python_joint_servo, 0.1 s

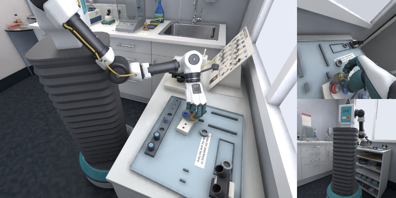R joints 26 3 70 -34 -95 88, 493 -364 896, 0 1 -100, -4 -100 -1, 22, tips 15 28 124, 24 64 125, 7 66 126, -10 43 56, -22 42 51. Torso joints 449. Base. Camera 224 -801 1382, 11 76 -65, 99 -16 -3
arm.servo_j([0.453, 0.059, 1.215, -0.590, -1.661, 1.532])
arm.gripper.move(0.022)
arm.move_thumb(0.015, 0.028, 0.124)
arm.move_index(0.024, 0.064, 0.125)
arm.move_middle(0.007, 0.066, 0.126)
arm.move_ring(-0.010, 0.043, 0.056)
arm.move_little(-0.022, 0.042, 0.051)
torso.move(0.449)
base.move(0.000, 0.000, 0.000)

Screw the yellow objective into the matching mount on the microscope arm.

arm.servo_j([0.293, 0.113, 1.458, -0.453, -1.434, 1.061])
arm.gripper.move(0.023)
arm.move_thumb(0.016, 0.028, 0.124)
arm.move_index(0.024, 0.065, 0.125)
arm.move_middle(0.007, 0.065, 0.125)
arm.move_ring(-0.010, 0.042, 0.058)
arm.move_little(-0.021, 0.041, 0.052)
